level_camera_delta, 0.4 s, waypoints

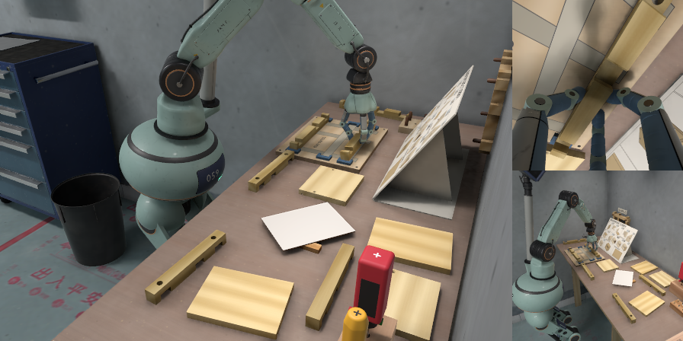R 313 575 1238, 8 100 -3, 87 -9 -48, 27, tips 0 -26 147, 16 10 145, -16 10 145. Base. Camera 620, -1 48 87, 100 2 0

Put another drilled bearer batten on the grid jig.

R503507499506500511485t500517494i488492493m512492493
